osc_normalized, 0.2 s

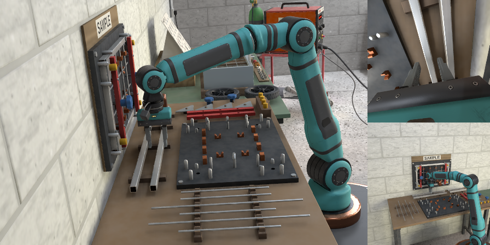R 688 333 76, 0 0 -100, 100 9 0, 42. Camera 380 1728 663, 14 -93 -34, -99 -12 -8

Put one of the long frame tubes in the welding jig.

[-0.002, -0.001, -0.013, 0.000, 0.000, 0.000, 0.24]
